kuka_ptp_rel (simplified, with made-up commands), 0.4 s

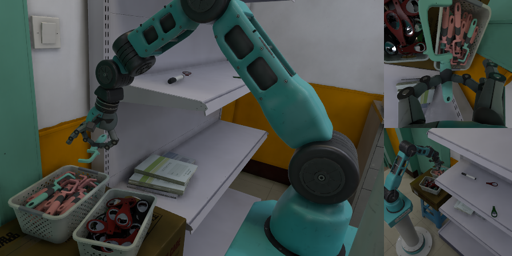R joints 0 39 96 -2 28 -24, 598 9 951, 30 3 -96, 86 42 28, 14, tips 0 -18 107, 19 66 121, 0 11 110, -19 66 121. Camera 43 560 1299, 40 -85 -34, -89 -45 10

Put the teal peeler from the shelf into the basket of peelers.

PTP_REL {A1 -0.21, A2 1.26, A3 -1.08, A4 -0.27, A5 -0.21, A6 -0.40}
GRIP(0.5)
